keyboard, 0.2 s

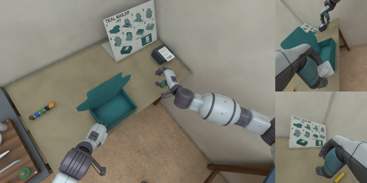R 265 810 468, -30 88 37, 6 -37 93, 38, tips 21 29 153, 30 87 154, 6 87 154. L -67 809 111, -6 99 10, -34 8 -94, 54, tips 21 -18 153, 30 -92 155, 6 -93 154. Base. Camera 950, 15 90 41, 99 -16 0

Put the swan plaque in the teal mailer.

L> d23 f2 w30 i2 q5 j1 x15
